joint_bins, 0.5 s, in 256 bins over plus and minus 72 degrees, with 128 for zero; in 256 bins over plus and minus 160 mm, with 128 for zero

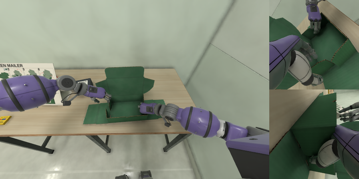R joints 28 51 -58 108 29 -17 -41, 423 -117 26, 73 1 -68, 4 100 6, 0, tips 13 39 124, 21 51 124, 6 50 125, -10 43 56. L joints 85 54 -99 98 109 -38 -67, 443 141 114, 22 -4 -97, 1 100 -4, 47, tips 15 -16 125, 24 -78 126, 6 -78 126, -10 -40 66. Torso joints 536. Base. Camera 86 -10 572, 68 -9 -73, -14 -99 0

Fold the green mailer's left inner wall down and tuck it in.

129 130 125 124 133 142 129 1 128 128 128 128 128 128 128 128 128 128 128 128 94 139 156 89 191 99 65 124 128 128 128 128 128 128 128 128 128 128 128 128 128 128 128 128
